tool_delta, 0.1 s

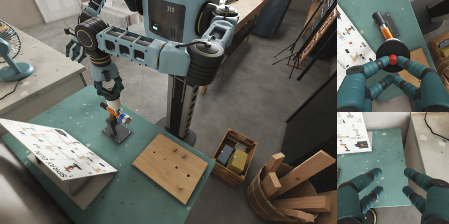R -510 489 811, -43 71 -57, -79 1 61, 36, tips 19 -26 131, 19 26 131, -19 26 131, -19 -26 131. L -198 413 448, 0 100 2, 91 0 43, 7, tips 19 11 130, 19 -11 130, -19 -5 128, -19 5 128. Base. Camera 1559, 3 75 66, 100 -4 0

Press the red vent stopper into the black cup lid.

R500500501500500500501t500500500i500500500m500500500 L500500510499499500493t500481491i500529483m500521486r500479487 B500500500
